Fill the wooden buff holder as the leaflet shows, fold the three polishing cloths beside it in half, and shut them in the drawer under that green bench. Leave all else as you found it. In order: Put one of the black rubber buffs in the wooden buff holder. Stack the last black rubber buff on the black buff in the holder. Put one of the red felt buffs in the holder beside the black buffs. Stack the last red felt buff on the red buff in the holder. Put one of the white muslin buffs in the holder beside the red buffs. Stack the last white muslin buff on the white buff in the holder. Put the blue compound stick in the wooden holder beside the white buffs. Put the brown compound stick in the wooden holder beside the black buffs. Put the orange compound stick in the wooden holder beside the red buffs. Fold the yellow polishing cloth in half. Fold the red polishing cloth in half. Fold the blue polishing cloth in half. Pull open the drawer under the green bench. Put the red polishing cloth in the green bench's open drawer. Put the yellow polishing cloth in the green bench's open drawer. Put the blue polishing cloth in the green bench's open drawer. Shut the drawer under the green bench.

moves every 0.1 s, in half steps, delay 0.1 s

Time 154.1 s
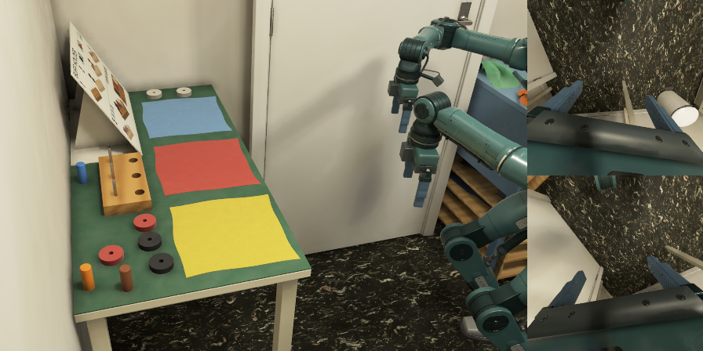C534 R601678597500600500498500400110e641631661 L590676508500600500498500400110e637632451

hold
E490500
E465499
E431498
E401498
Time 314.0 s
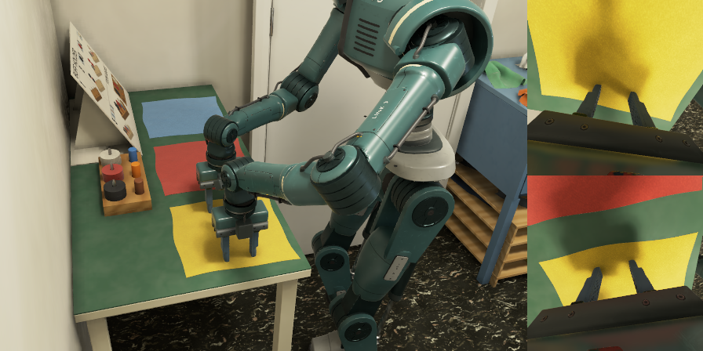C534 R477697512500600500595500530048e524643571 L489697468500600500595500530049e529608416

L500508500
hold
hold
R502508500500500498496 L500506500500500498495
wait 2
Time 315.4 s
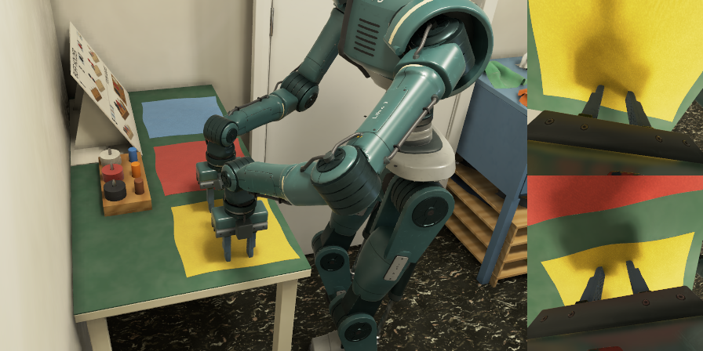C534 R477697512500600500595500530039e524643571 L488697468499600500595501530040e529608416

hold
hold
R504508502
R504508502502500500494 L504506500500500498495
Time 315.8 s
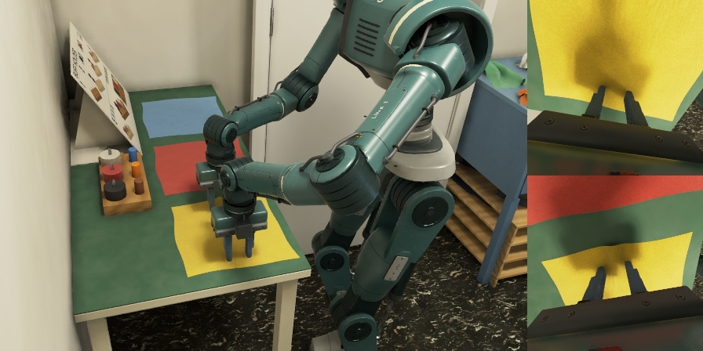C534 R477697512500600499595500530035e524643571 L488697468499600500595501530034e529608416

hold
R502508502500500498500
hold
R502506502500500498495 L504506498502500498495
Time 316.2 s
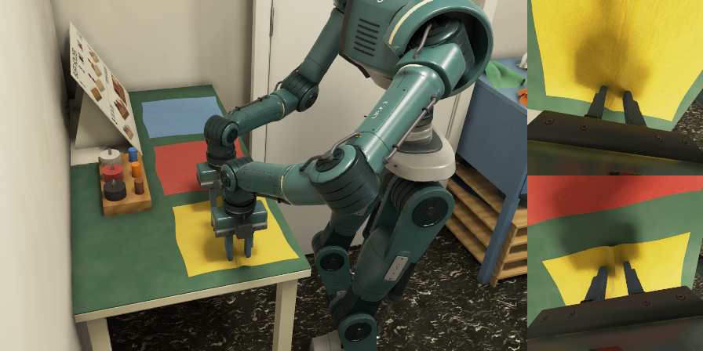C534 R477697512500600500595500531029e524643571 L488697468500600500595501530030e529608416

hold
R502508502
hold
R502508502500500500494 L504508500500500498494
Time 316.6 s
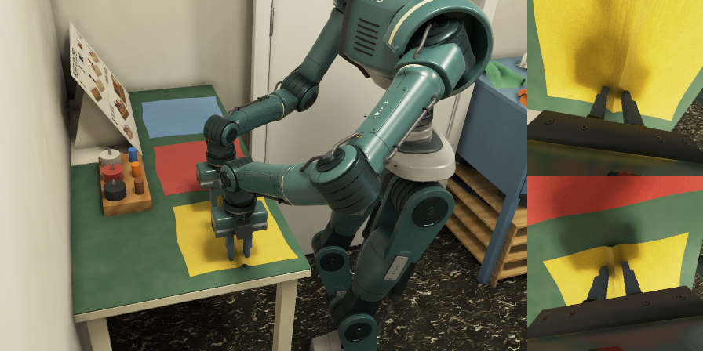C534 R477697512500600499595500531025e524643571 L488697468499600501595500530025e529608416

hold
hold
L504506500
R500506502502500498495 L504506500500500498494
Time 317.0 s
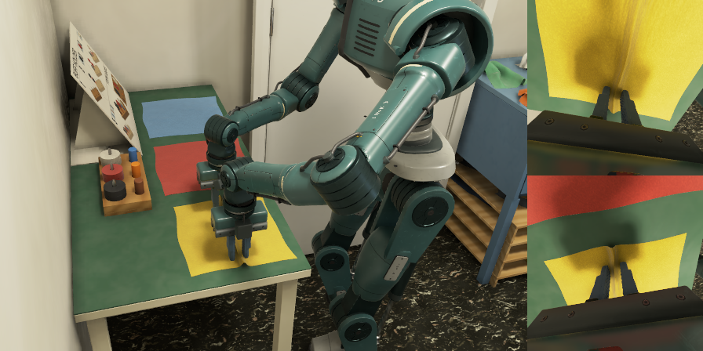C534 R477697512500600499595500531019e524644571 L488697468499600500595500530020e529608416

hold
hold
R502508502
R502508502500502500494 L504508498500500498494
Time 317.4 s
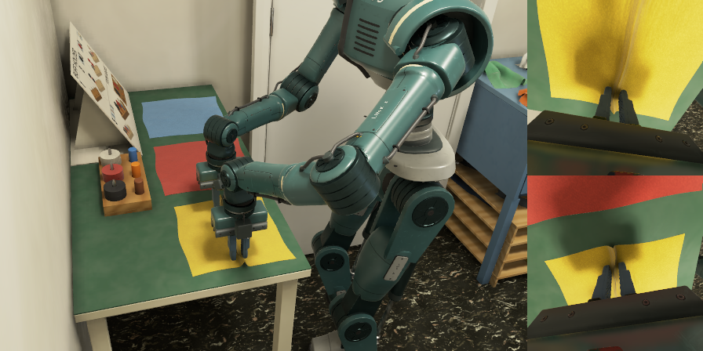C534 R477697512500600500595500531014e524643571 L488697468499600500595500530014e529608416

hold
R502506502500500498497 L504506498500500498497
hold
R500508502500500500497 L502506498500500500497
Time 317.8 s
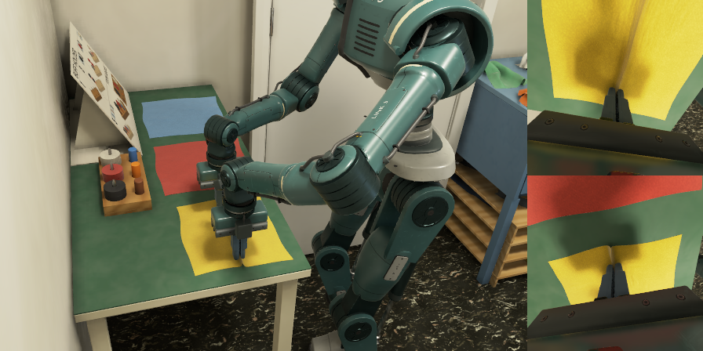C534 R477697512500600500595500530002e524643571 L488697468500600500595500530002e529608416

hold
hold
L502508498
hold
R500506502
L502506498
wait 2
R500502502 L502502498
R500498502 L502498498
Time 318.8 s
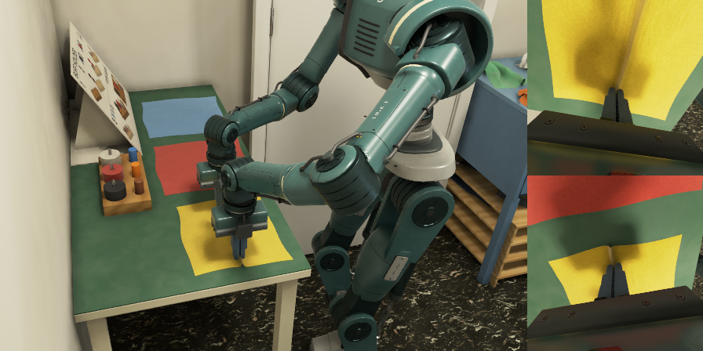C534 R477697512500600499595500530002e524644571 L488697468499600500596501530002e529608416

R500492500 L502490498
R500484500 L502484500
R500476500 L500478500
R500474502 L500474500
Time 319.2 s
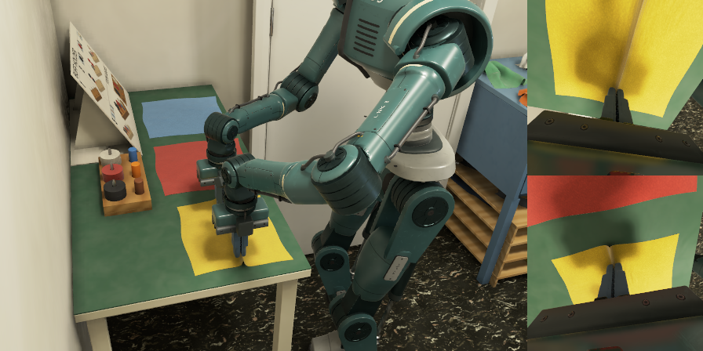C534 R477693512500600499595500530002e523643571 L489694468500600500595500530002e530607415

R500470500 L500468498
R500466500 L500466498
R500464500 L498464498500500498500
R498464500 L500464498
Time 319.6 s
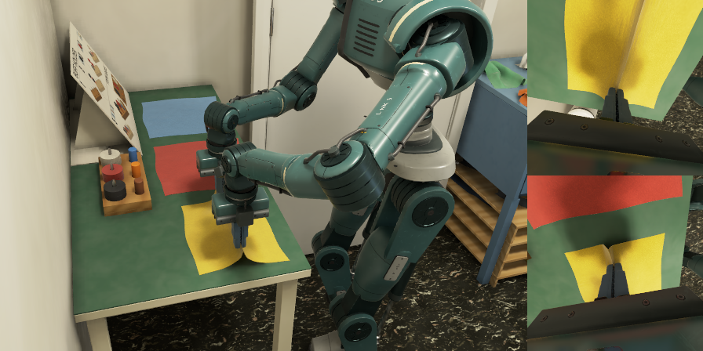C534 R477686512500600499595500530002e522643571 L489687468500600500595500530002e530603413

R498464500 L500464498
R500464500 L502464498
R500464502502500498500 L500464500
R500464502 L500464500
